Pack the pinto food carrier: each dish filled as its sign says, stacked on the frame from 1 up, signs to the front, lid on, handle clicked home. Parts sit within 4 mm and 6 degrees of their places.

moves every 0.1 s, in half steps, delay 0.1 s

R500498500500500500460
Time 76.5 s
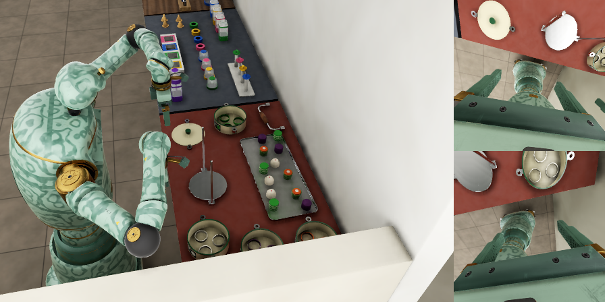C546 R454783477499600500523501403110e452746407 L450766555499600500523500403110e421723621

R508494500501504498460
R521484499501510498460 L498498499
R533474498501520496477
R542468497502528494500
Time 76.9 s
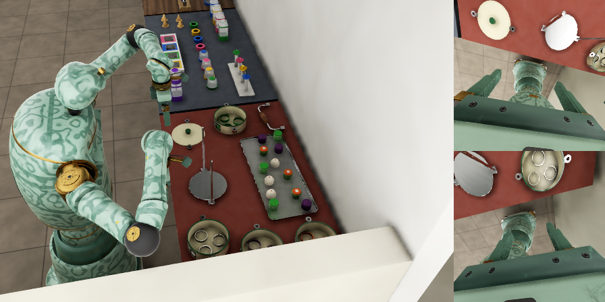C546 R457781477500600501518501402055e452746407 L450766555499600500523500403110e421723621

R544468497500532492500
R544470497500534492500
R542470497500534492500
R540470496500534492500
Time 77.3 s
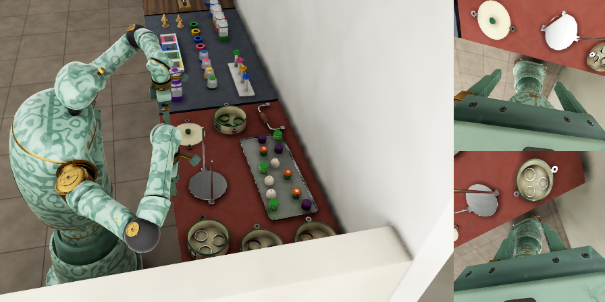C546 R467774476506600500494501400054e452742408 L450766555499600500523500403110e421723621

R540470496498534491500
R542470497498534493500
R544468497498532493500
R545468495498528493500
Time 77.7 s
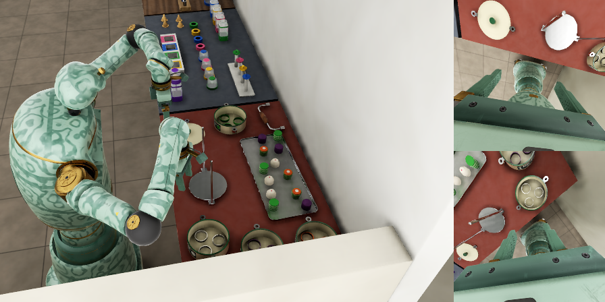C546 R476768475510599497469500405054e453738410 L450766555499600500523500403110e421723621

R536472495498522493500
R525480498499514496500
R513488499499508498500
R504496499
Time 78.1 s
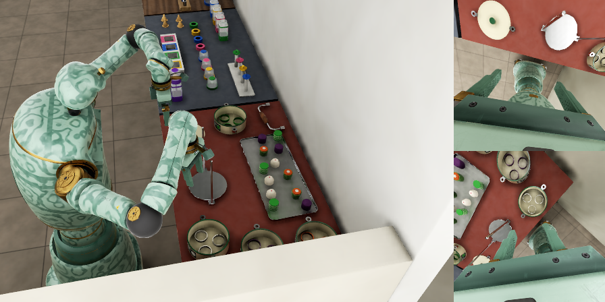C546 R484763474513599494455500411054e454734413 L450766555499600500523500403110e421723621

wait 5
R498498499
hold
hold
hold
B501499502
B504498508
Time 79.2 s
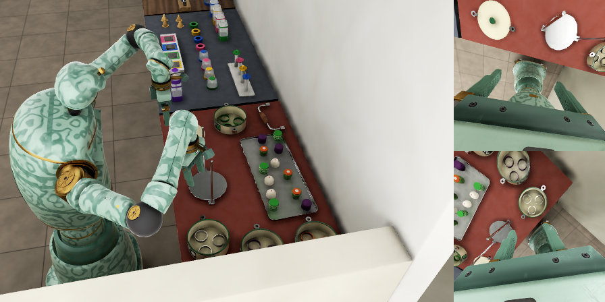C546 R484763474513599493455500411054e454733414 L450766555499600500523500403110e421723621

L500500500 B507496516
B511494524
B514493531
B517491537
